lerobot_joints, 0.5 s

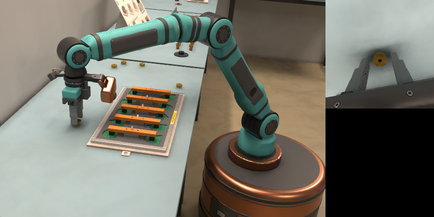R joints -37 32 64 0 84 -138, 787 549 25, 0 0 -100, -9 -100 0, 40. Camera 462 1683 647, 4 -90 -44, -100 -7 6
{"j1.pos": -37.1, "j2.pos": 32.5, "j3.pos": 63.6, "j4.pos": -0.2, "j5.pos": 83.9, "j6.pos": -137.5, "grip.pos": 36}

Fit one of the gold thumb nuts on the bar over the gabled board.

{"j1.pos": -37.2, "j2.pos": 32.5, "j3.pos": 64.4, "j4.pos": -0.2, "j5.pos": 83.0, "j6.pos": -137.5, "grip.pos": 36}
